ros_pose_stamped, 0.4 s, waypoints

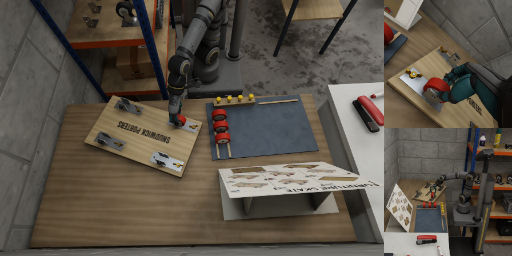R 395 -132 92, -1 0 -100, 93 -36 -1, 20, tips 13 22 104, 20 54 105, 6 55 105. Base. Camera 842 -33 890, -44 -4 -90, 1 100 -5
pose: {position: {x: 0.3948, y: -0.1322, z: 0.0917}, orientation: {x: -0.824, y: -0.566, z: 0.003, w: 0.003}}
gripper: {position: 0.0202}
thumb: {thumb_x: 0.0128, thumb_y: 0.0216, thumb_z: 0.1044}
index: {index_x: 0.0200, index_y: 0.0544, index_z: 0.1053}
middle: {middle_x: 0.0057, middle_y: 0.0546, middle_z: 0.1051}
base: {forward: 0.0000, left: 0.0000, turn_left: 0.000}

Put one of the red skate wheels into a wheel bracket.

pose: {position: {x: 0.3954, y: -0.1324, z: 0.0982}, orientation: {x: -0.824, y: -0.566, z: 0.003, w: 0.003}}
gripper: {position: 0.0281}
thumb: {thumb_x: 0.0127, thumb_y: 0.0169, thumb_z: 0.1045}
index: {index_x: 0.0206, index_y: 0.0596, index_z: 0.1054}
middle: {middle_x: 0.0057, middle_y: 0.0597, middle_z: 0.1053}
base: {forward: 0.0000, left: 0.0001, turn_left: 0.000}
